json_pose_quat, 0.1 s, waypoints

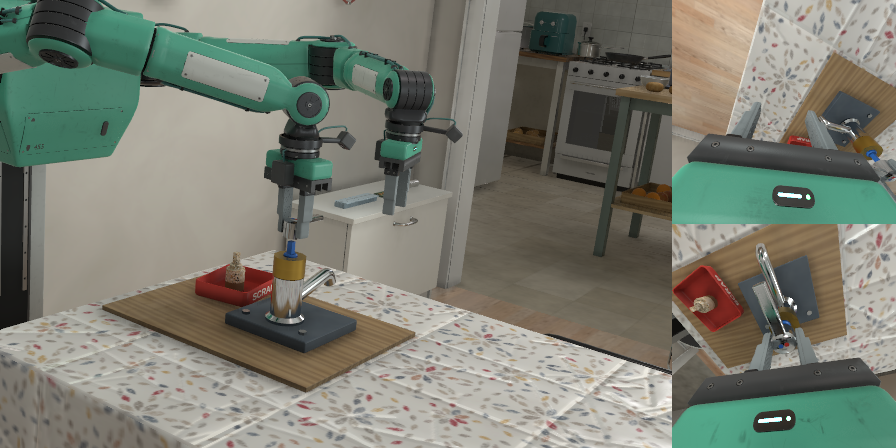R 708 2 189, 0 0 -100, 99 -12 0, 33. L 738 256 200, 0 0 -100, 29 -96 0, 66. Base. Camera 1608 -1142 595, -56 79 -26, 79 60 10
{"right": {"position": [0.708, 0.002, 0.189], "rotation": [0.001, -0.749, -0.663, -0.002], "gripper": 0.033}, "left": {"position": [0.738, 0.256, 0.200], "rotation": [0.001, -0.989, -0.145, 0.001], "gripper": 0.066}, "base": [0.000, 0.000, 0.000]}

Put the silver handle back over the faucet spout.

{"right": {"position": [0.707, -0.001, 0.190], "gripper": 0.023}, "left": {"position": [0.739, 0.254, 0.201], "rotation": [0.000, -0.989, -0.149, 0.003]}}
